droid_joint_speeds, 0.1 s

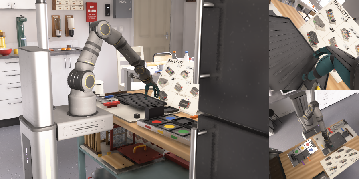R joints -21 22 -17 115 55 11 -53, 523 76 940, -1 3 -100, 99 17 0, 67, tips 13 -1 104, 20 79 105, 5 80 105. Torso joints 577. Base. Camera -612 -1451 1409, 54 81 -22, 83 -56 0

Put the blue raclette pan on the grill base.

[0.18, 0.21, 0.57, -0.37, 0.12, 0.47, -0.57, 0.42, 0.005, 0.039, 0.001, 0.000, -0.037, 0.000, 0.000, -0.034, 0.000, 0.000, 0.000, 0.000, 0.00]
